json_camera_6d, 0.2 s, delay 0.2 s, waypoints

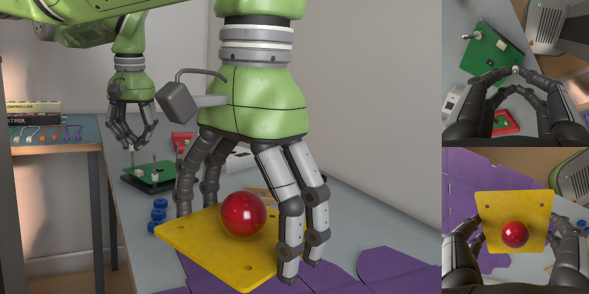R 20 76 322, -5 96 26, -70 -22 68, 110, tips 19 -63 147, 18 63 147, -18 63 147, -18 -63 147. L -184 -13 739, -3 93 36, -99 -9 15, 8, tips 18 12 146, 18 -12 146, -18 -4 146, -18 7 146. Base. Camera 270, 4 -96 -26
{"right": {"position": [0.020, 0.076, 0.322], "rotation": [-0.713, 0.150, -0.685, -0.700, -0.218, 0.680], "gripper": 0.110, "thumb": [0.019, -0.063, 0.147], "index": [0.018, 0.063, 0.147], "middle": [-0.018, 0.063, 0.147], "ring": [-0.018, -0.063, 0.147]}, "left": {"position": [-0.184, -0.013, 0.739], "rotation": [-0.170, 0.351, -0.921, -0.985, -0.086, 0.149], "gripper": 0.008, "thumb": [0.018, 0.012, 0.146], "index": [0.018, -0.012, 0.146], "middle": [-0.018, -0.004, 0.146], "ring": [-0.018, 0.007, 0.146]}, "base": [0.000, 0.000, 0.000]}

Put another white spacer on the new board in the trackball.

{"right": {"position": [0.020, 0.076, 0.323], "rotation": [-0.703, 0.155, -0.694, -0.710, -0.214, 0.671], "gripper": 0.096, "thumb": [0.019, -0.048, 0.149], "index": [0.018, 0.035, 0.149], "middle": [-0.018, 0.035, 0.149], "ring": [-0.018, -0.031, 0.149]}, "left": {"position": [-0.186, 0.020, 0.748], "rotation": [-0.174, 0.344, -0.923, -0.984, -0.089, 0.152], "gripper": 0.000, "thumb": [0.018, 0.002, 0.141], "index": [0.018, 0.002, 0.140], "middle": [-0.018, 0.012, 0.138], "ring": [-0.018, -0.009, 0.138]}, "base": [0.000, 0.000, 0.000]}
